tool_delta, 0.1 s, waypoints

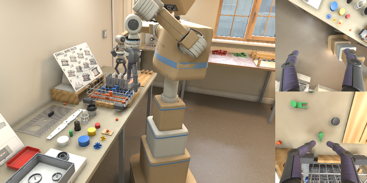R -128 640 1707, 1 100 -1, 96 -2 -28, 30, tips 0 -24 146, 0 23 147. L -13 327 782, 0 100 0, -22 0 98, 126, tips 0 75 146, 0 -74 147. Base. Camera 725, 1 43 90, 100 -3 0

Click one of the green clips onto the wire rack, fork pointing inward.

R501497521500500503500t500502499i500500500 L500499500500500500500 B500500500
